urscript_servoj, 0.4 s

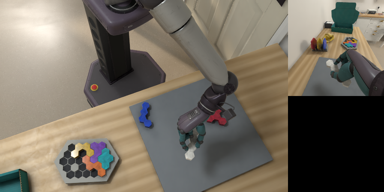R joints 15 53 27 85 100 -69 -4, 648 -129 141, 51 -23 -83, -41 -91 0, 13, tips 15 27 124, 16 63 125, 7 45 63, -10 43 56, -22 42 51. Torso joints 730. Base. Camera 740 -391 1049, -33 24 -91, 59 81 0
servoj([0.2557, 0.9229, 0.4627, 1.4844, 1.7374, -1.2124, -0.0680])
rq_move(221)
set_thumb([0.015, 0.027, 0.124])
set_index([0.016, 0.063, 0.125])
set_middle([0.007, 0.045, 0.063])
set_ring([-0.010, 0.043, 0.056])
set_little([-0.022, 0.042, 0.051])
set_torso([0.730])
set_base([0.000, 0.000, 0.0000])

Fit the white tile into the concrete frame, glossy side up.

servoj([0.3700, 0.9448, 0.4118, 1.4326, 1.8644, -1.3000, -0.0091])
rq_move(255)
set_thumb([0.017, 0.045, 0.119])
set_index([0.018, 0.047, 0.120])
set_ring([-0.010, 0.044, 0.056])
